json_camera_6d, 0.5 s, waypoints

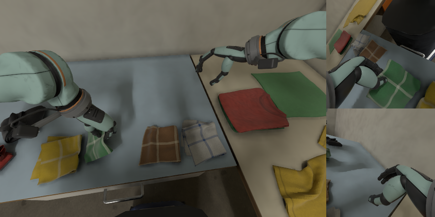R 129 -99 401, -40 60 70, -60 -74 29, 43, tips 13 11 104, 18 67 105, 3 67 105. L -174 73 372, -36 53 77, -93 -22 -28, 0, tips 14 -36 103, 18 -48 105, 4 -47 104. Base. Head -5 38. Camera 566, 3 -58 -82
{"right": {"position": [0.129, -0.099, 0.401], "rotation": [-0.694, 0.305, -0.652, -0.602, -0.743, 0.293], "gripper": 0.043, "thumb": [0.013, 0.011, 0.104], "index": [0.018, 0.067, 0.105], "middle": [0.003, 0.067, 0.105]}, "left": {"position": [-0.174, 0.073, 0.372], "rotation": [-0.016, 0.817, -0.577, -0.933, -0.219, -0.285], "gripper": 0.000, "thumb": [0.014, -0.036, 0.103], "index": [0.018, -0.048, 0.105], "middle": [0.004, -0.047, 0.104]}, "base": [0.000, 0.000, 0.000], "head": [-0.087, 0.664]}

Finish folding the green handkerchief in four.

{"right": {"position": [0.129, -0.099, 0.401], "rotation": [-0.694, 0.305, -0.652, -0.602, -0.743, 0.292], "gripper": 0.043, "thumb": [0.013, 0.011, 0.104], "index": [0.018, 0.067, 0.105], "middle": [0.003, 0.067, 0.105]}, "left": {"position": [-0.139, 0.088, 0.392], "rotation": [-0.015, 0.815, -0.580, -0.892, -0.273, -0.361], "gripper": 0.000, "thumb": [0.017, -0.063, 0.088], "index": [0.016, -0.027, 0.095], "middle": [0.004, -0.038, 0.100]}, "base": [0.000, 0.000, 0.000], "head": [-0.088, 0.664]}
